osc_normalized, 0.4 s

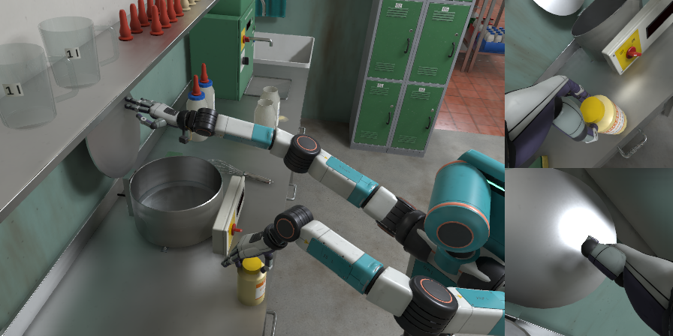R 569 -861 295, 47 -57 -67, 42 -53 74, 39, tips 52 87 65, 25 133 101, 4 149 98, -16 135 101, -36 117 86. L 515 -297 136, -3 4 -100, -57 82 5, 53, tips 8 -21 120, 21 -88 123, 5 -90 123, -14 -123 110, -33 -111 92. Camera 974 303 993, -48 -66 -58, -82 57 3

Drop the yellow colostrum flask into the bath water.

[0.005, -0.004, 0.000, 0.000, 0.000, 0.000, 0.16, 0.000, 0.000, 0.000, 0.000, 0.000, 0.000, 0.001, 0.022, -0.030, 0.000, 0.000, 0.000, 0.000, 0.000, 0.000, 0.007, -0.001, -0.001, 0.000, 0.000, 0.000, -0.23, 0.030, 0.010, 0.002, 0.000, 0.000, 0.000, -0.001, 0.035, 0.001, 0.000, 0.000, 0.000, 0.000, 0.000, 0.000]
